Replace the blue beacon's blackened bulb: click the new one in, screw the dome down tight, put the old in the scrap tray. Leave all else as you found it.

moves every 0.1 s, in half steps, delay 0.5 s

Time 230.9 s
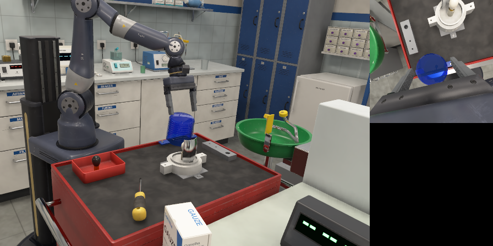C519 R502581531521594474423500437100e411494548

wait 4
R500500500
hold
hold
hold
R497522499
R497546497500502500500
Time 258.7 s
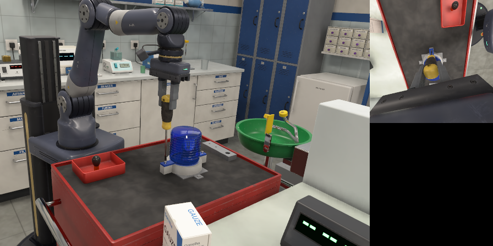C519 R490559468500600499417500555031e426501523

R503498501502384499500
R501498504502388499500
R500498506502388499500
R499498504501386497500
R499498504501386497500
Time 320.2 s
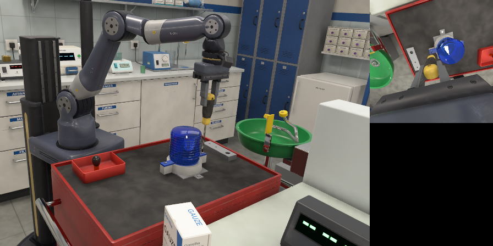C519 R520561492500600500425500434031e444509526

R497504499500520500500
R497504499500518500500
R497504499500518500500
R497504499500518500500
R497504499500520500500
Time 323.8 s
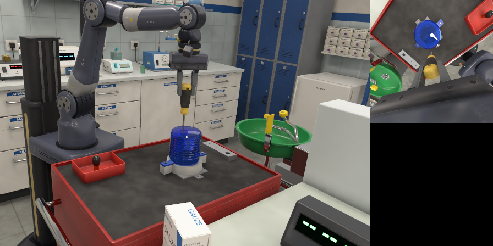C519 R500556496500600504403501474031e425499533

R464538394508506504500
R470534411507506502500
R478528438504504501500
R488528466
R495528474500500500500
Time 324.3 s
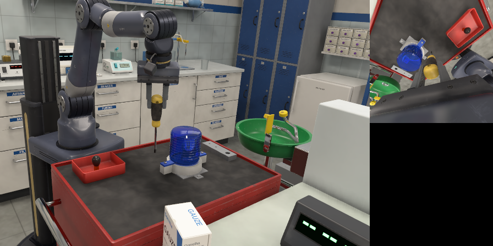C519 R481561469498598520401501485031e424502518

R498530452501500496500
R498538429501500491508
R498552418500500489500
R503562418500500489500
R504570428500502489500
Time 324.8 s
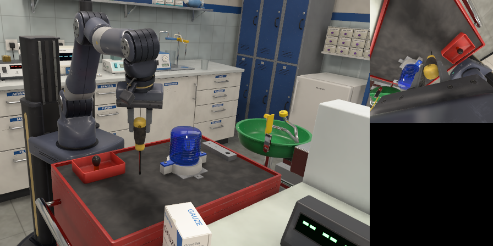C519 R474570448498596526401501489031e427512502

R508578440499502490500
R510584450498500488500
R511580464499500490500
R509566478499500492500
R509548488500500494500
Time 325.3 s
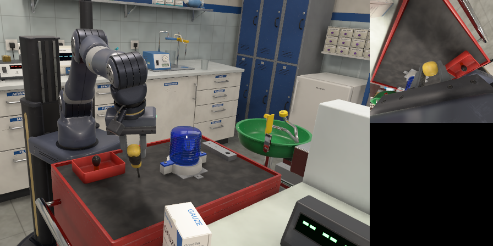C519 R473581431504596528401507489032e430525487

R509538495501500496500
R506528498499500496500
hold
R499500503500500500512
R499502503500500500500
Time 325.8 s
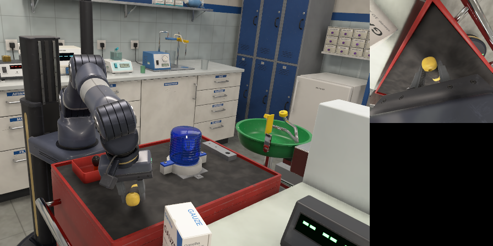C519 R476604417513595528402517489032e431540476

R498502501
hold
hold
hold
R491468516
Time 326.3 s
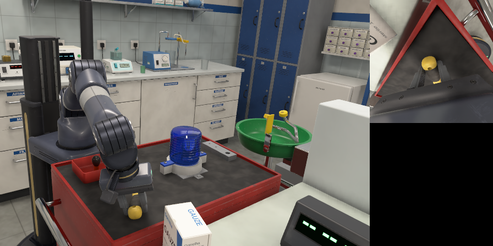C519 R478610416516595528403520489038e432543474

R488434532498500501500
R482418545487502500500
R474432547478502499500
R469440549471502497500
R465450551469502496500
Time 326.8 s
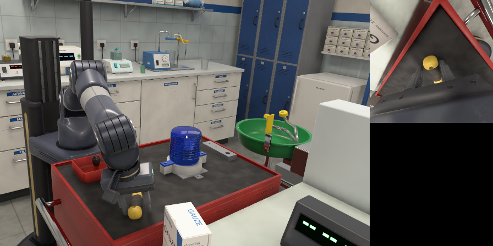C519 R478609416516595528403520489044e432543474

R460446555465502498500
R456442560461504497500
R453438565458504496500
R454438563461504497500
R461448552465504498500
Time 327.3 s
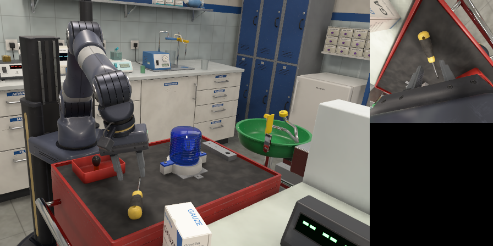C519 R472591428518598511403519487044e425518491

R472462540474502499500
R484480521487500498500
hold
R499500498
hold
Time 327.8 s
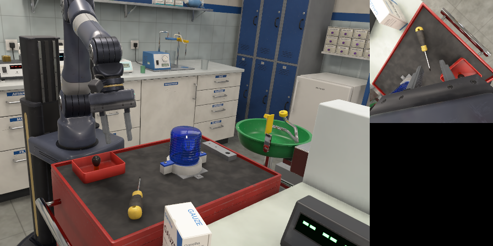C519 R462577443520595477403517484044e409496526

hold
hold
hold
hold
hold
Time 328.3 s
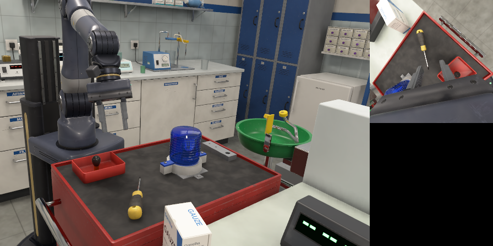C519 R458571448521591465403516483044e403493537

hold
hold
hold
hold
hold
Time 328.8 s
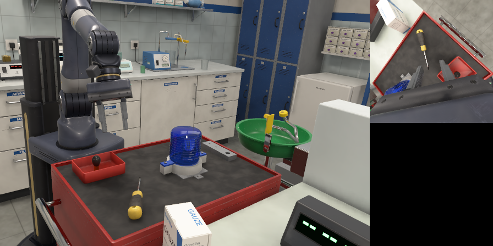C519 R458571448521591466403516483044e403493537

hold
hold
hold
hold
hold
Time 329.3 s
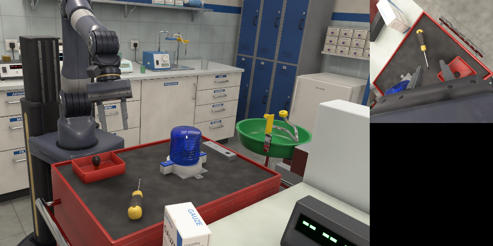C519 R458571448521591466403516483044e403493537

done
